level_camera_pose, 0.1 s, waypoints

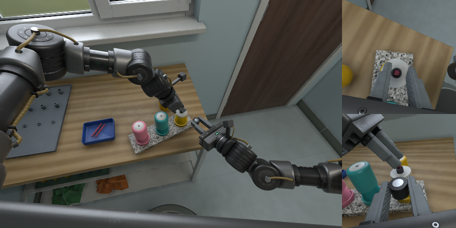R 104 554 361, -56 23 80, 82 0 58, 27. L 46 557 439, 48 86 20, 38 0 -92, 24. Base. Camera 691, 0 81 58, 100 0 0
R526638340444523580582500558027 L511639360548586520538500408024 B500500500

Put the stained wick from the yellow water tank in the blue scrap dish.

R526638340444523579582500558000 L511641360548586520538500408024
